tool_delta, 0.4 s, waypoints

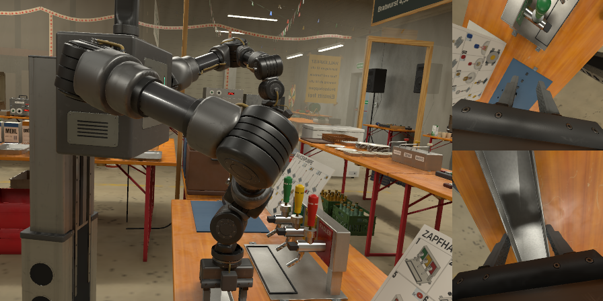R 26 481 785, 0 100 0, 99 0 16, 65. L 154 186 1339, 0 100 0, -89 0 -46, 35. Base. Camera 1287, 1 15 99, 100 -7 0

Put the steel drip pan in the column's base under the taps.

R618576415500500500490 L499500500 B500500500
